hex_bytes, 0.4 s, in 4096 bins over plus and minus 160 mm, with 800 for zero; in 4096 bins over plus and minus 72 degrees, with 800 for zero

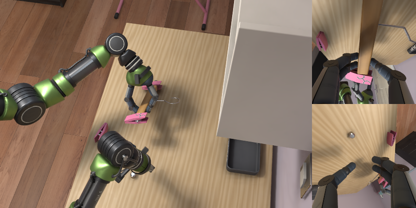R -75 1181 613, -4 83 56, -77 -38 52, 38, tips 0 -28 145, 12 26 146, -12 26 146. L -63 1179 793, 6 81 -58, 98 -15 -10, 22, tips 0 20 145, 12 -19 146, -12 -19 146. Base. Camera 1308, -1 82 57, 100 1 0

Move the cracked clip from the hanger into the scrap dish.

616A2C8566C5640AB0B4C800800800800800800800800800800800800800800800F12800800800800800800800800800800800800
